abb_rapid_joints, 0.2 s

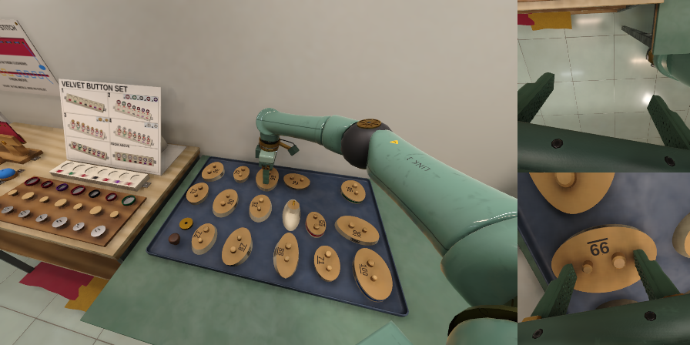R joints 92 25 -100 45 121 -91 -7, 647 -275 37, 0 1 -100, -81 59 1, 68. L joints 102 59 -71 88 146 -143 34, 518 387 261, 0 0 -100, -78 -62 0, 110. Torso joints 277. Base. Camera 169 -33 519, 69 -29 -67, -39 -92 0
T_ROB_R: MoveAbsJ [92.5,25.0,-99.5,45.5,121.4,-90.7,-6.8], vmax, fine, tool0;
T_ROB_R: g_MoveTo 68.0;
T_ROB_L: MoveAbsJ [101.6,58.6,-71.2,87.8,146.5,-143.1,34.1], vmax, fine, tool0;
T_ROB_L: g_MoveTo 110.0;
Set_torso [277.1];
Set_base [0.0,0.0,0.0];

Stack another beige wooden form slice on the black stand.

T_ROB_R: MoveAbsJ [92.1,24.7,-99.5,45.0,121.0,-90.3,-7.1], vmax, fine, tool0;
